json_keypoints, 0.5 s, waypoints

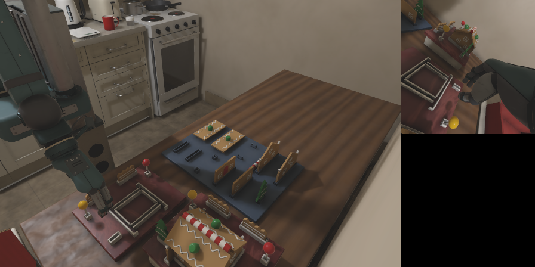R 48 525 971, 0 6 -100, 0 100 6, 24, tips 15 27 124, 24 66 125, 6 66 125. Base. Camera 147 946 1456, -57 -56 -61, -70 71 0
{"arm": {"points": [48.2, 518.4, 1090.8, 48.0, 503.2, 969.7, 48.2, 546.8, 972.2], "thumb": [15.1, 27.2, 124.0], "index": [23.6, 65.8, 125.2], "middle": [6.3, 65.9, 124.9]}, "base": [0.0, 0.0, 0.000]}

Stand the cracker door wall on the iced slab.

{"arm": {"points": [46.9, 518.4, 1090.8, 47.0, 503.2, 969.8, 47.3, 546.8, 972.2], "thumb": [15.3, 27.2, 123.9], "index": [23.5, 65.9, 125.2], "middle": [6.3, 66.0, 124.9]}, "base": [-118.2, -0.4, 0.006]}
